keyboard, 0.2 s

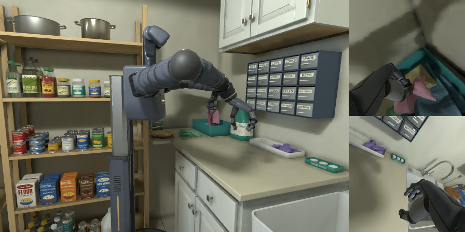R 296 164 859, 0 100 0, 100 0 -9, 39, tips 15 20 124, 21 74 125, 4 74 125, -13 74 122, -28 76 109. L 350 191 1773, 5 100 -6, 30 -7 -95, 0, tips 15 -34 125, 20 -50 125, 4 -48 126, -13 -47 121, -27 -49 109. Base. Camera 1286, 0 13 99, 100 -1 0

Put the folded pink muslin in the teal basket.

L> f5 w10
